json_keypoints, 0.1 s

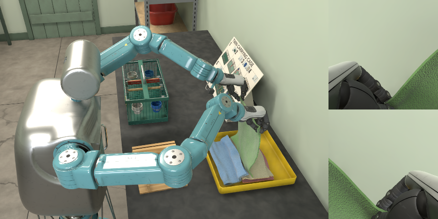R 735 -76 1068, 39 2 -92, 92 4 39, 0, tips 16 39 125, 22 49 125, 3 48 126. L 734 124 1068, 39 -1 -92, -92 2 -39, 0, tips 15 -37 125, 22 -49 125, 4 -51 126. Base. Camera 259 -943 1855, 11 79 -60, 99 -15 -1
{"right": {"points": [689.1, -78.3, 1178.4, 726.1, -76.7, 1063.9, 744.6, -75.8, 1071.6], "thumb": [15.5, 39.1, 125.4], "index": [21.8, 49.4, 125.4], "middle": [2.8, 47.9, 125.7]}, "left": {"points": [686.4, 124.7, 1178.3, 724.5, 123.9, 1064.1, 742.9, 123.5, 1071.9], "thumb": [14.5, -37.5, 125.2], "index": [22.0, -49.0, 125.3], "middle": [4.2, -50.7, 125.8]}, "base": [0.0, 0.0, 0.000]}

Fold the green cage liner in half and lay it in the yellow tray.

{"right": {"points": [696.5, -77.5, 1171.0, 735.0, -76.1, 1056.9, 753.3, -75.2, 1064.8], "thumb": [19.5, 77.4, 105.8], "index": [17.7, 24.6, 112.2], "middle": [5.6, 36.2, 119.1]}, "left": {"points": [694.3, 125.3, 1170.2, 733.2, 124.3, 1056.3, 751.5, 123.9, 1064.3], "thumb": [20.1, -75.2, 105.7], "index": [17.4, -24.9, 112.5], "middle": [5.1, -37.6, 118.2]}, "base": [0.0, 0.1, 0.000]}
